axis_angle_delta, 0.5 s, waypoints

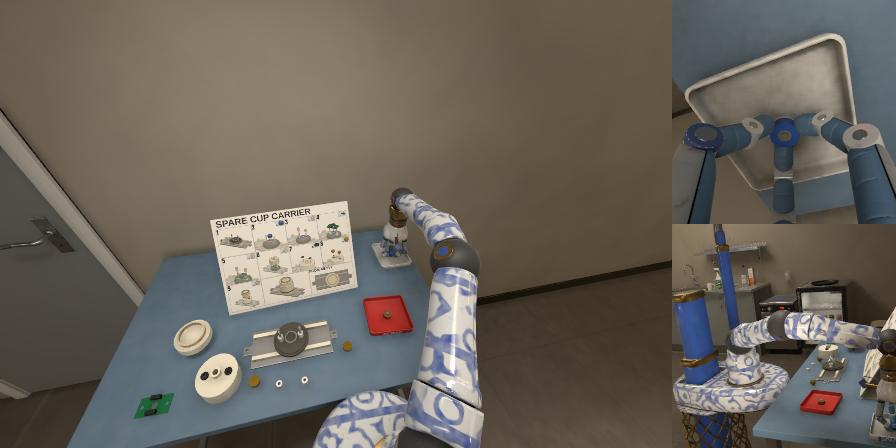R 670 -175 22, 4 -1 -100, 72 69 2, 21, tips 0 -18 146, 17 9 146, -16 9 146. Base. Camera 26 138 679, 79 -11 -60, -14 -99 0

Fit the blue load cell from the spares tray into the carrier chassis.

position: -3.9 1.6 3.7; rotation: 0.00 0.15 0.99 2.4; gripper: 0.6; thumb: 0.0 0.7 -0.3; index: -0.8 -0.5 -0.4; middle: 0.9 -0.4 -0.4
base: 0.0 0.0 0.0
